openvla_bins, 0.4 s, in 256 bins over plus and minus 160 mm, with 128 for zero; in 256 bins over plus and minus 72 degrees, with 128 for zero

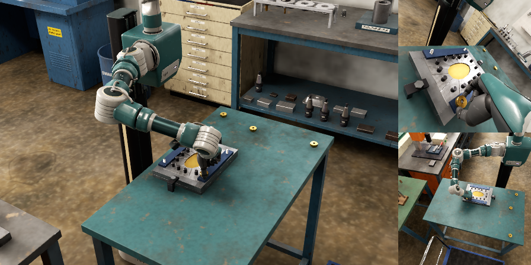R 19 134 1539, 3 84 53, 5 -53 84, 12, tips 16 28 124, 16 66 124, 7 43 73, -10 40 65, -22 39 59. Base. Camera 993, -3 -85 -53

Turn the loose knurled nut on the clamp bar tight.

127 128 128 128 126 127 48 128 126 129 127 130 129 128 128 128 128 128 128 128 128 129 128 128 128
